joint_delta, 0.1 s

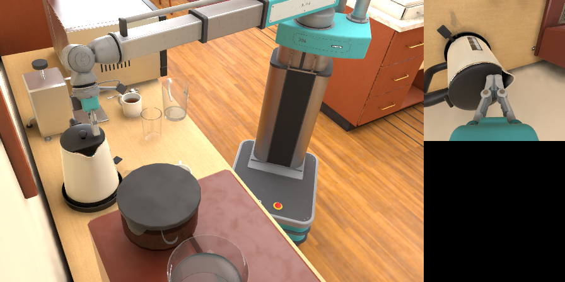R joints 37 216 242 21 -86 8, 851 -517 240, 27 25 -93, 66 65 37, 0. Torso joints 821. Camera 1533 -55 908, -74 -15 -66, -26 96 6

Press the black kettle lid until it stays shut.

R515488488585502482540
